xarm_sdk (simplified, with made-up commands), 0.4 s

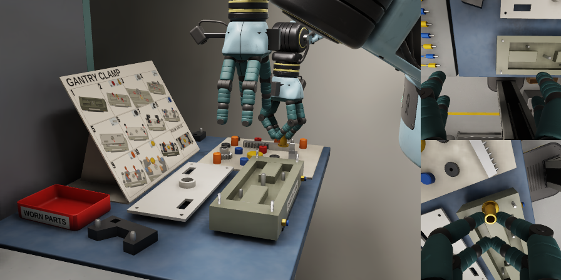R 371 -142 117, 4 8 -100, -94 33 -1, 10, tips 19 -14 130, 19 13 130, -19 6 128, -19 -6 128. L 370 179 238, 0 0 -100, 0 -100 0, 112, tips 19 66 131, 19 -66 131, -19 -66 131, -19 66 131. Base. Camera 200 834 370, 32 -91 -26, -94 -33 0
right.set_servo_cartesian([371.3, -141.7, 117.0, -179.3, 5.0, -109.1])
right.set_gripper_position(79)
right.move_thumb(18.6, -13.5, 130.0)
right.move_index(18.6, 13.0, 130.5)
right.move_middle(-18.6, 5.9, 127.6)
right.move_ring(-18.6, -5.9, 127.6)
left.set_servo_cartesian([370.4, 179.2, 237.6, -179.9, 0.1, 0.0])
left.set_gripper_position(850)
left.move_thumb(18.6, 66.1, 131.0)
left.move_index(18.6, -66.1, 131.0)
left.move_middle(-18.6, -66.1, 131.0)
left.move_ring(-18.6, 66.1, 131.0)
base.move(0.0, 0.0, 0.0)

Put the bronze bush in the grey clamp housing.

right.set_servo_cartesian([379.9, -17.9, 122.3, -179.5, 5.8, -103.3])
right.set_gripper_position(0)
right.move_thumb(18.6, -4.3, 126.0)
right.move_index(18.6, -1.8, 123.9)
right.move_middle(-18.6, -0.7, 124.4)
right.move_ring(-18.6, 0.7, 124.4)
left.set_servo_cartesian([370.3, 179.9, 237.7, -180.0, 0.0, 0.0])
